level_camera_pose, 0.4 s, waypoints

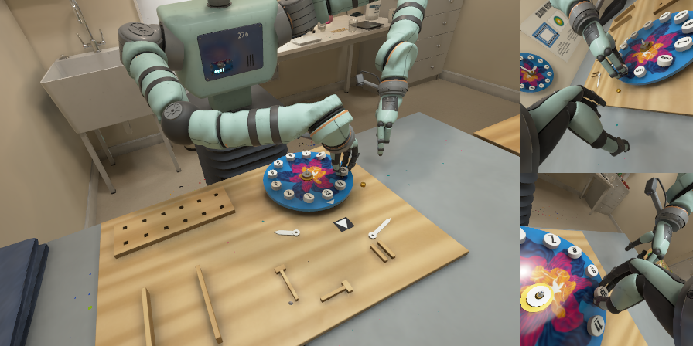R 153 418 518, 0 100 0, 72 0 70, 16, tips 12 25 104, 18 53 105, 3 54 105. L 262 401 589, 0 100 0, 28 0 96, 48, tips 13 2 103, 12 -80 105, 5 -37 62. Base. Camera 480, -7 62 78, 99 10 0
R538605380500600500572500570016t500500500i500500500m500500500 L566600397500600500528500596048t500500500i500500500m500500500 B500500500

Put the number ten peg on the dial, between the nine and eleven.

R538605380500600500572500570001t502515495i500492497m500494498
